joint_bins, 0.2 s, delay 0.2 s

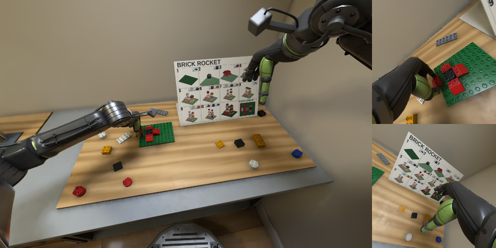R joints 108 54 -72 116 -98 97 -120, 446 -210 311, 0 0 -100, 100 0 0, 96, tips 15 -12 123, 21 106 124, 4 106 125, -13 107 122, -28 104 102. L joints 65 47 -71 110 40 -83 70, 523 196 52, 0 0 -100, -99 -16 0, 15, tips 15 -26 124, 15 -65 125, 7 -45 63, -10 -42 57, -22 -42 51. Torso joints 305. Base. Head -2 46. Camera 103 -3 524, 69 -2 -72, -3 -100 0

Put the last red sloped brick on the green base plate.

128 128 128 128 128 128 128 255 128 128 128 128 128 128 128 128 128 128 128 128 128 128 128 126 124 126 126 124 131 127 0 128 128 128 128 128 128 128 128 128 128 128 128 128 128 128 128 128 128 128 128 128
